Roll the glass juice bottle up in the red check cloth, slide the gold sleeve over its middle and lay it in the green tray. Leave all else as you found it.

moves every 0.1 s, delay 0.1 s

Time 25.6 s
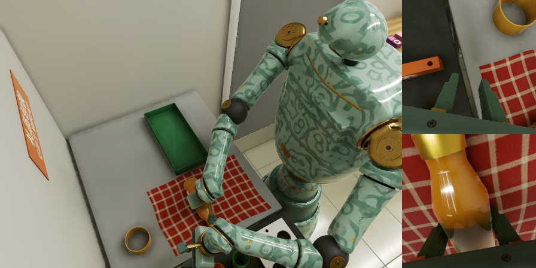C553 R508756370488597522411500454057e536692426 L497743318454589498496500600032e593705311

hold
hold
hold
R501497500
R503479496
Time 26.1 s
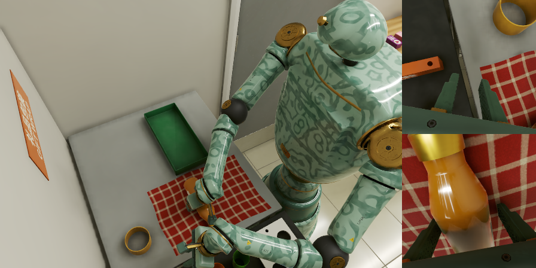C553 R508756370488597523411500454084e536693426 L497743318454589498496500600032e593705311

R503461492499502500500
R496460493495508500500
R487469497492514501500
R478484503489518501500
R474496506487521501500
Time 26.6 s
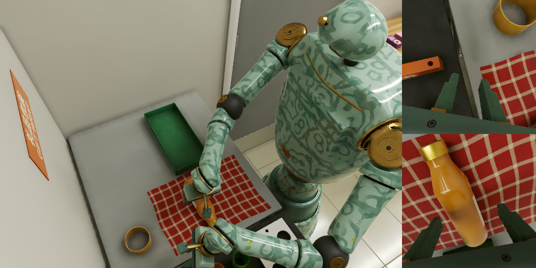C553 R505740367490598515406496467084e532688428 L497743318454589498496500600032e593705311

R472500508486523501500
R471500507486523501500
R471500507486522501500
R471500507486522502500
R471500507486522502500
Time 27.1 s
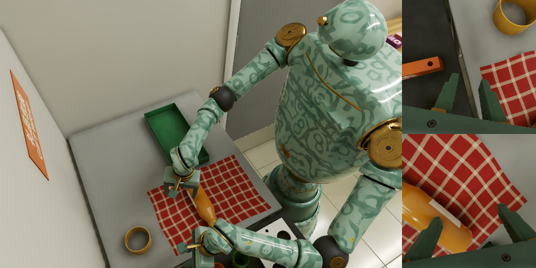C553 R488740371490599493401491513084e525691439 L497743318454589498496500600032e593705311

R471500507486522501500 L499500503
R470499508486522501500 L492502514
R470501507487522502500 L485505526
R470512504489518502500 L482506532
R472520499492513501500 L483506530
